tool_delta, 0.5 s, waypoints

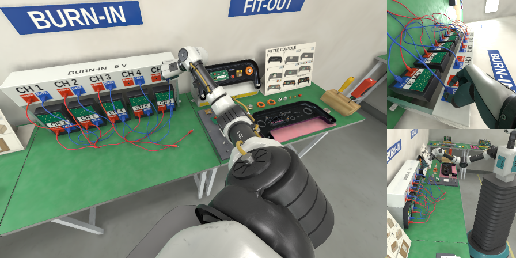R -123 437 711, -26 71 65, -94 -3 -33, 9, tips 19 31 124, 16 64 126, 6 45 62, -10 43 56, -22 42 51. Base. Head -49 49. Camera 688, 1 76 65, 100 -2 0

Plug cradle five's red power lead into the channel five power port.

R574493431526499524502t497498500i499501500m500499511r500500508l500498507 B500500500
